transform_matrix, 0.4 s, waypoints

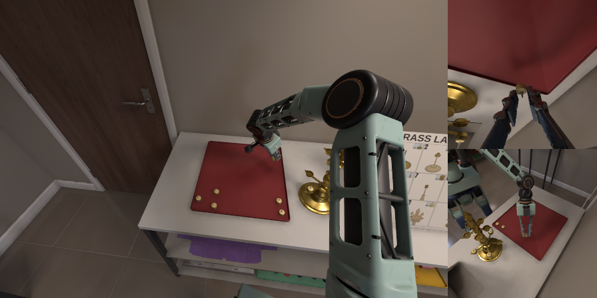R 638 180 101, 43 -27 -87, 54 84 1, 21. Camera -5 166 727, 66 27 -70, 38 -93 0
matrix: -0.728 0.538 0.425 0.638 0.468 0.843 -0.265 0.180 -0.501 0.006 -0.865 0.101; gripper: 0.021

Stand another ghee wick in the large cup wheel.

matrix: -0.518 0.801 0.299 0.618 0.694 0.598 -0.401 0.080 -0.500 0.000 -0.866 0.144; gripper: 0.020
